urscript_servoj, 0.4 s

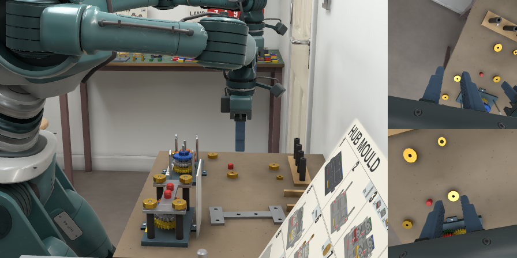R joints 85 7 -101 84 -94 78 -94, 437 37 85, 0 0 -100, -14 -99 0, 28. L joints 95 46 -95 96 -87 88 -130, 490 226 191, 1 0 -100, 2 -100 0, 28. Torso joints 393. Base. Camera 248 -1188 485, 6 96 -28, 100 -7 -1
servoj([1.4774, 0.1195, -1.7580, 1.4683, -1.6421, 1.3650, -1.6337]) # right
rq_move(191) # right
servoj([1.6615, 0.8101, -1.6613, 1.6702, -1.5155, 1.5348, -2.2639]) # left
rq_move(191) # left
set_torso([0.393])
set_base([0.000, 0.000, 0.0000])

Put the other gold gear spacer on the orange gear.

servoj([1.4190, 0.0409, -1.7563, 1.0895, -1.6241, 1.3296, -1.9205]) # right
